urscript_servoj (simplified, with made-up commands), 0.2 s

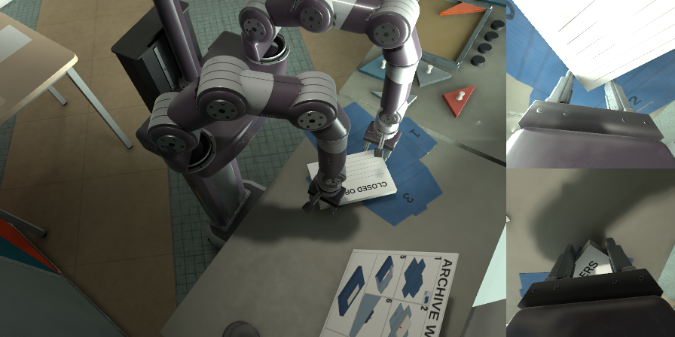R joints -27 51 40 82 0 8 -61, 366 -35 53, -3 -1 -100, -100 4 3, 58. L joints 4 67 11 95 -2 7 87, 440 215 53, 1 0 -100, -100 3 -1, 57. Torso joints 936. Base. Camera 475 -443 1029, -33 37 -87, 86 51 -11
right: servoj([-0.4679, 0.8912, 0.7005, 1.4365, -0.0065, 0.1413, -1.0607])
right: rq_move(96)
left: servoj([0.0649, 1.1670, 0.1959, 1.6545, -0.0378, 0.1142, 1.5168])
left: rq_move(100)
set_torso([0.936])
set_base([0.000, 0.000, 0.0000])

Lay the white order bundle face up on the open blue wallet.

right: servoj([-0.5330, 0.9851, 0.6104, 1.2911, 0.0078, 0.2584, -1.1405])
right: rq_move(102)
left: servoj([0.1864, 1.1837, 0.1863, 1.6404, 0.0012, 0.1300, 1.4874])
left: rq_move(107)
